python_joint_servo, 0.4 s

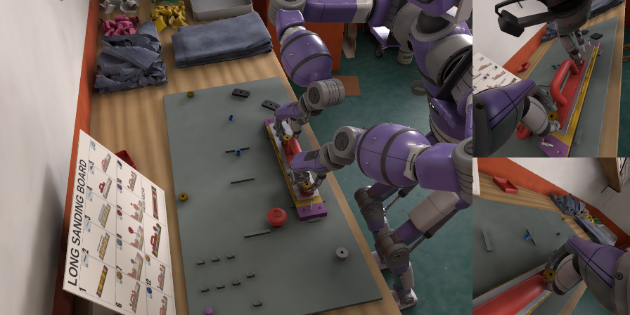R joints 128 14 -112 116 75 -103 159, 428 -52 69, 0 0 -100, 55 -83 0, 17, tips 15 29 124, 24 61 126, 6 62 126, -10 43 56. L joints 143 59 -134 133 53 -36 51, 428 133 69, 0 0 -100, -76 65 0, 18, tips 16 -31 124, 24 -63 125, 6 -64 125, -10 -42 57. Torso joints 393. Base. Camera 695 855 915, -9 -71 -70, -98 19 -7
right.servo_j([2.230, 0.242, -1.954, 2.032, 1.310, -1.802, 2.773])
right.gripper.move(0.017)
right.move_thumb(0.015, 0.029, 0.124)
right.move_index(0.024, 0.061, 0.126)
right.move_middle(0.006, 0.062, 0.126)
right.move_ring(-0.010, 0.043, 0.056)
left.servo_j([2.500, 1.025, -2.335, 2.317, 0.918, -0.626, 0.887])
left.gripper.move(0.018)
left.move_thumb(0.016, -0.031, 0.124)
left.move_index(0.024, -0.063, 0.125)
left.move_middle(0.006, -0.064, 0.125)
left.move_ring(-0.010, -0.042, 0.057)
torso.move(0.393)
base.move(0.000, 0.000, 0.000)

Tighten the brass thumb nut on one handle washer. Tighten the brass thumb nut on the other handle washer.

right.servo_j([2.304, 0.336, -2.037, 2.213, 1.073, -1.627, 2.463])
right.gripper.move(0.023)
right.move_thumb(0.015, 0.025, 0.124)
right.move_index(0.024, 0.064, 0.126)
right.move_middle(0.006, 0.064, 0.126)
right.move_ring(-0.010, 0.042, 0.057)
left.servo_j([2.304, 0.975, -2.105, 2.418, 0.710, -1.089, 1.458])
left.gripper.move(0.023)
left.move_thumb(0.016, -0.028, 0.124)
left.move_index(0.024, -0.066, 0.125)
left.move_middle(0.006, -0.066, 0.125)
left.move_ring(-0.010, -0.041, 0.059)
torso.move(0.392)
